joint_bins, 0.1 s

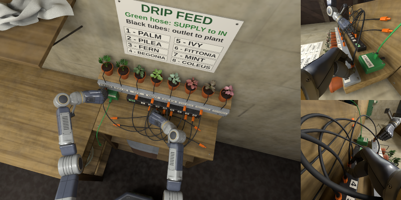R joints -10 51 1 48 46 -55 -122, 730 9 844, 81 12 -58, -15 99 0, 1, tips 16 36 124, 16 58 125, 6 45 62, -10 43 56, -22 42 51. L joints 24 69 1 35 59 -84 -137, 736 303 955, 81 -11 -58, 13 99 -1, 1, tips 17 -35 124, 17 -57 126, 7 -45 62, -10 -43 56, -22 -42 51. Torso joints 497. Base. Camera 345 -47 1985, 36 9 -93, 25 -97 1

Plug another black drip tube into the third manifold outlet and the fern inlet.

128 128 128 128 128 128 128 0 128 128 128 128 128 128 128 128 128 128 128 128 128 128 128 128 128 128 128 128 128 128 1 128 128 128 128 128 128 128 128 128 128 128 128 128 128 128 128 128 128 128
